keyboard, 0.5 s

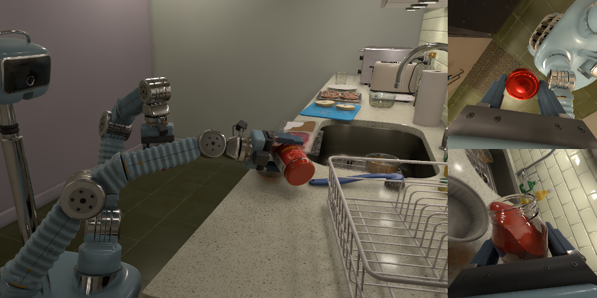R 183 320 864, 97 18 17, 22 -95 -23, 79. L -194 396 982, 0 100 -1, -99 0 -17, 59. Camera 1315, 0 33 94, 100 -1 0

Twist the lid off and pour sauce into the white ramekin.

R> d1 r2 k4 q1 l1 x10 L> x10
